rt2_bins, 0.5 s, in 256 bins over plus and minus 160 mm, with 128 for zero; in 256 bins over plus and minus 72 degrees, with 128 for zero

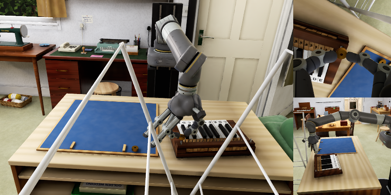R 825 45 89, -1 -1 -100, 40 -92 0, 18, tips 0 -23 158, 30 126 156, 0 18 160, -30 126 156. Base. Camera 1553 -67 570, -91 -3 -42, -4 100 3

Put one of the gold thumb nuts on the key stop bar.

0 128 128 122 128 129 127 250 128 128 128 128 128 128 128 128 128 128 128 128 128 128 128
